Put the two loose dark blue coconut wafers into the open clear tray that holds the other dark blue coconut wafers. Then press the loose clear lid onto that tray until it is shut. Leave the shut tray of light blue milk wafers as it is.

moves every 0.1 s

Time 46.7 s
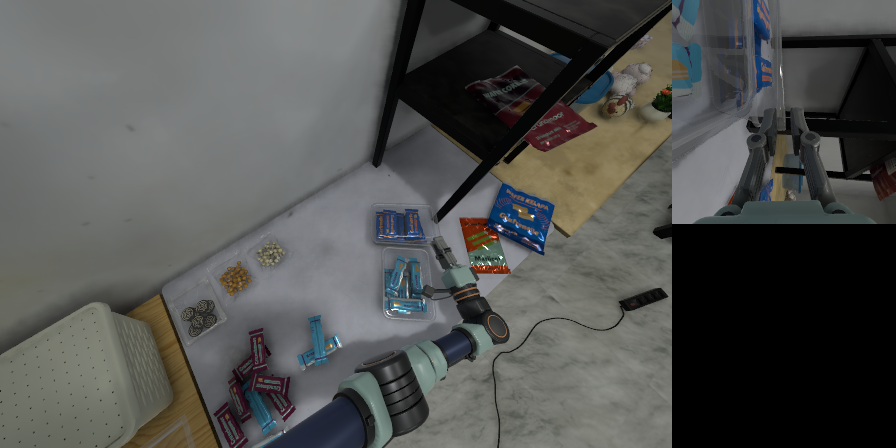C565 R575653305475512596496401511018e524614227

hold
hold
hold
R501500493
R503498486
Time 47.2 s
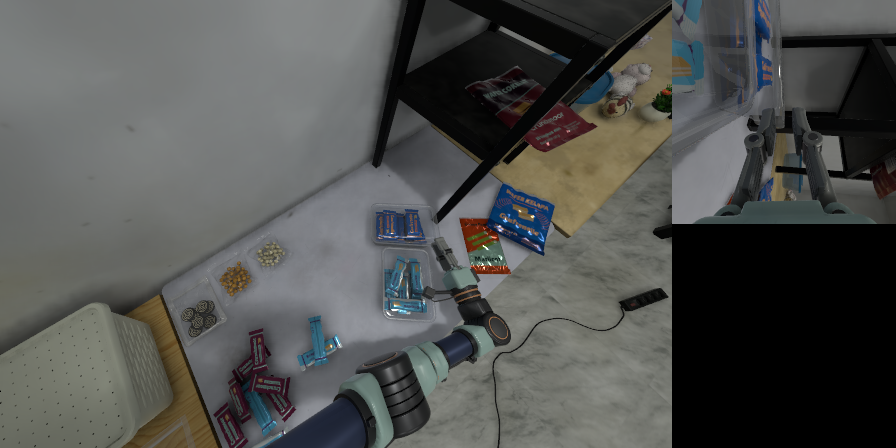C565 R576653303475512596496401511018e525613226

R504495481
R504490483499500501500
R501481491497502504500
R496473499493503508482
R489478509484507517500
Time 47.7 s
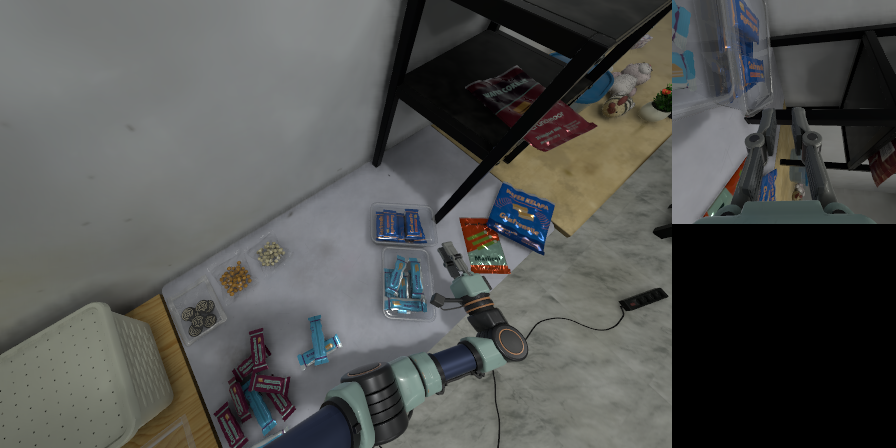C565 R576644298477519596506402520014e518621221

R485488516476511526500
R483496519473515530500
R483497520473518530500
R483497520474521528500
R482497520474523528500
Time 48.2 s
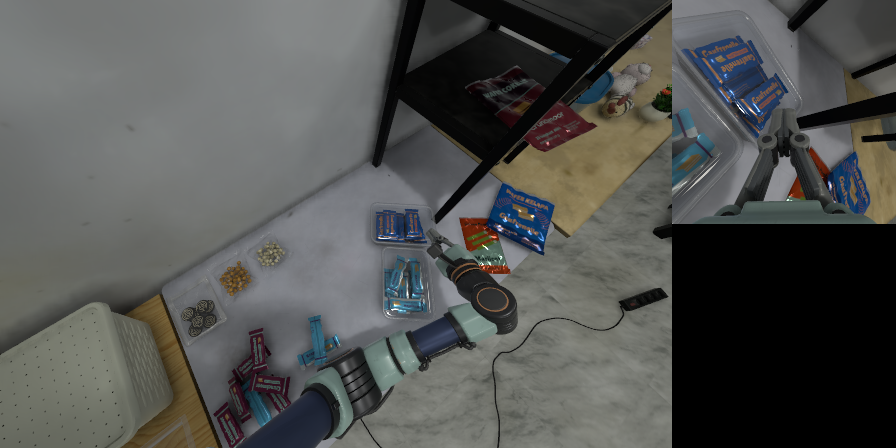C565 R567642308487554583561438550000e508627226

R482498520475526526500
R482497520475529524500
R482497519477531521500
R483497519478533519500
R485498517480532516500
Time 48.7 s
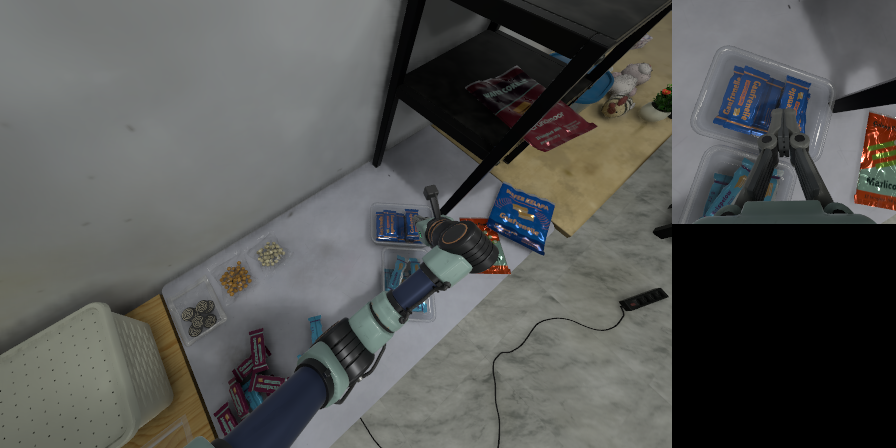C565 R558640318499582557597487520000e505624239

R486498515481531514500
R489501510487522509500
R493503507493512505500
R497503502497505502500
hold
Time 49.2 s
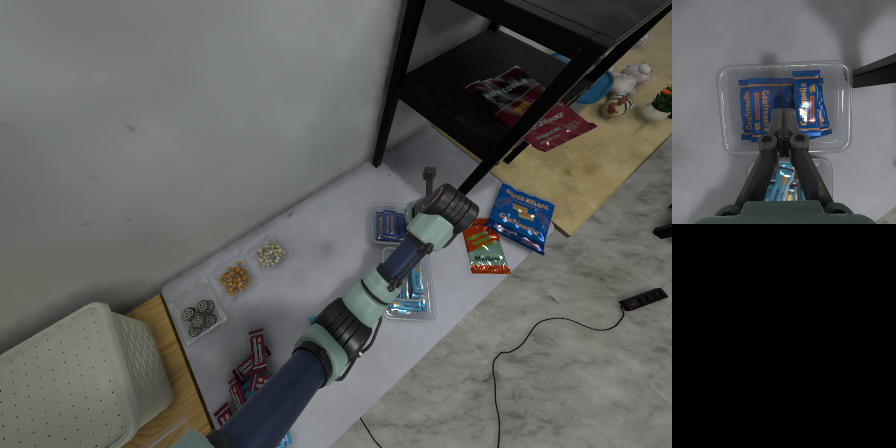C565 R554641322503591542600500493000e503620248

R500500500
hold
R500502501
R500508503
R500515505
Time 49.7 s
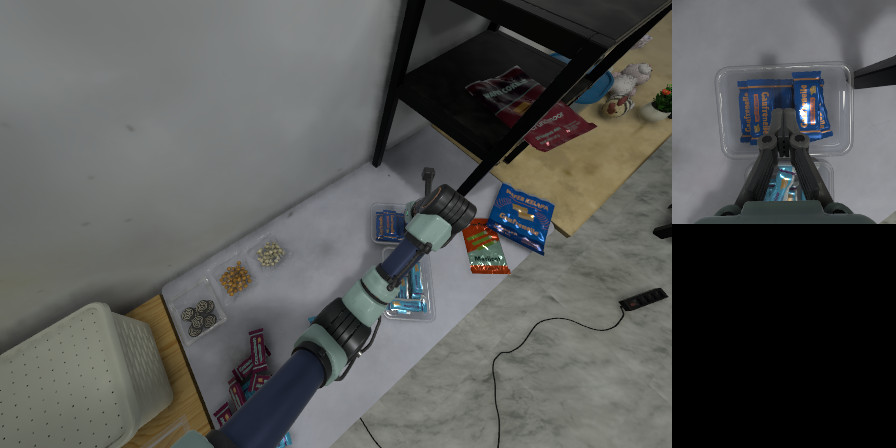C565 R554643323503591542600500493000e503620248

R500522506500499501500
R501524507
R501522504
R500517501
R499510500
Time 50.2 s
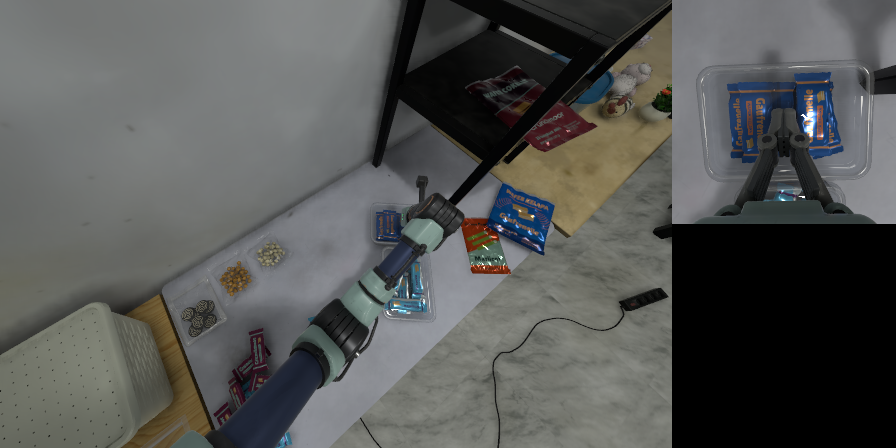C565 R554653325502591542600501494000e502621247

hold
hold
hold
R500501500
R500503500
R500505499
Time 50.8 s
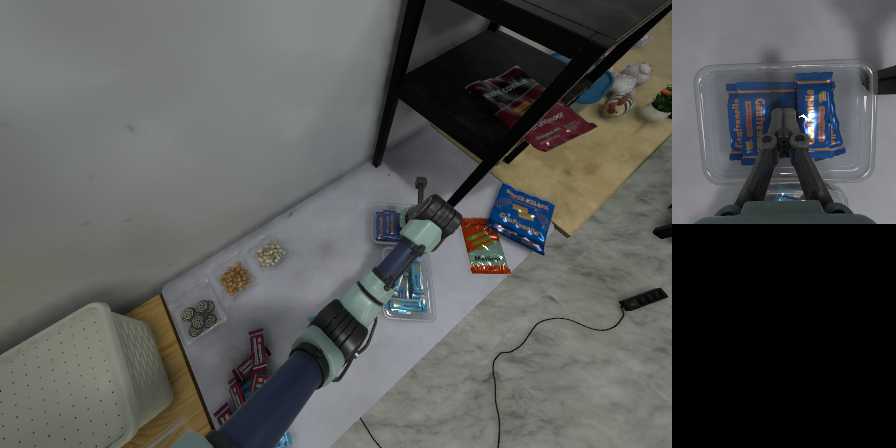C565 R554655325502591542600501494000e502622247

R500507499
R500510499
R499513499
R499515498
R499515498
R499516498
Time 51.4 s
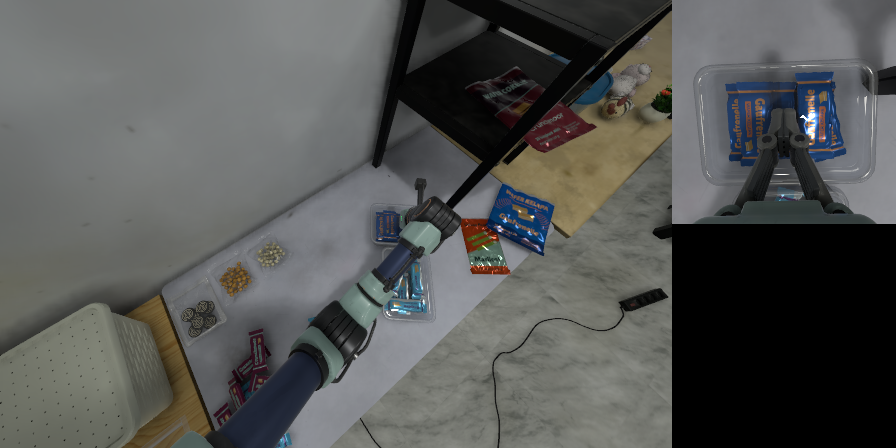C565 R554655325502590543600500494000e501622246

hold
hold
R499499498
R497494497
R494478494
R492462491500500500540
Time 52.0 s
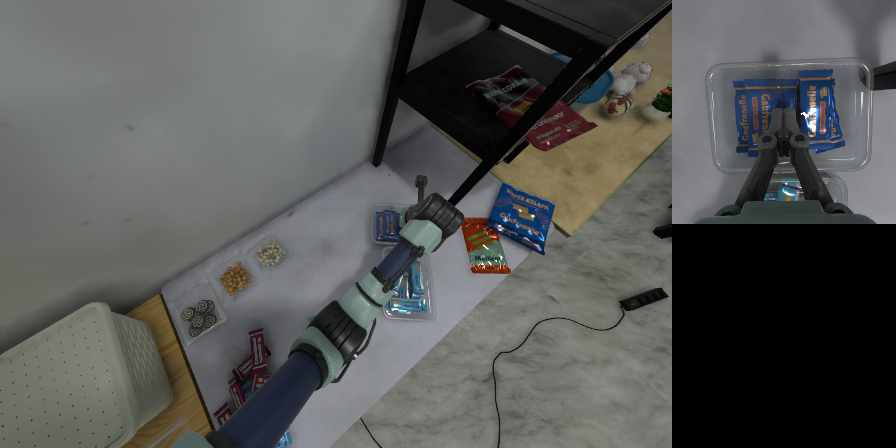C565 R552649323502591542600500494000e501622247

R489454486500500500540
R487456483500500500540
R488465485500500500540
R492476490499500501540
R496487495499500501540
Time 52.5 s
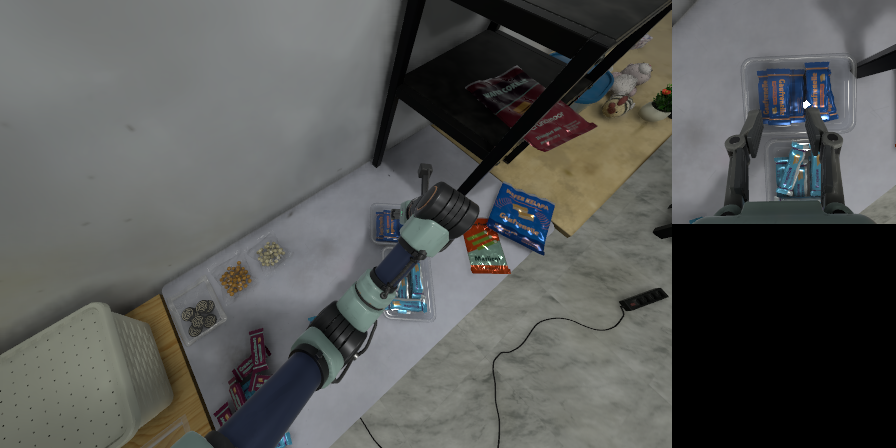C565 R547632317503590542600500493046e501622247

R499495498500500501540
R500500499500500500536
hold
R500500500
hold
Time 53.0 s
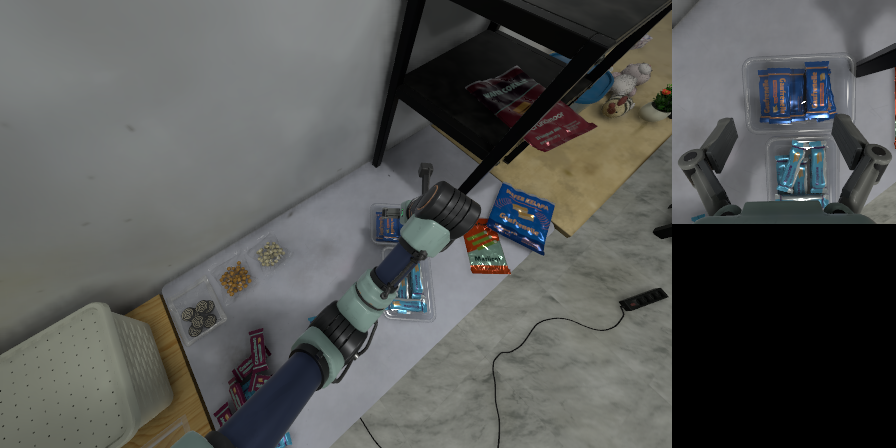C565 R547631317503591542600500493096e502622247

hold
hold
hold
hold
hold
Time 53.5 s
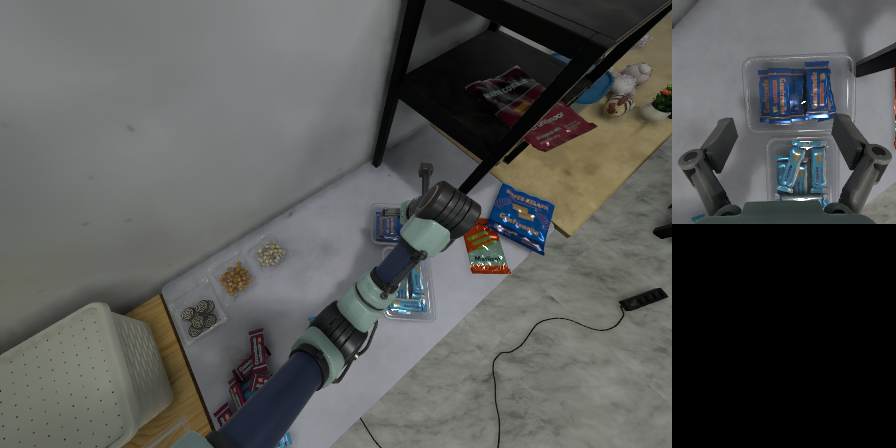C565 R547631316503591542600500493096e502622247

hold
hold
hold
hold
hold
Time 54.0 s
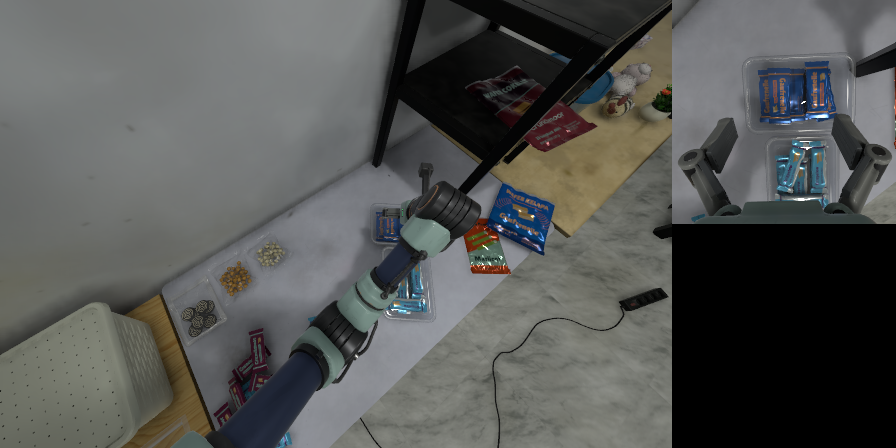C565 R547631316503591542600500493096e502622247

done
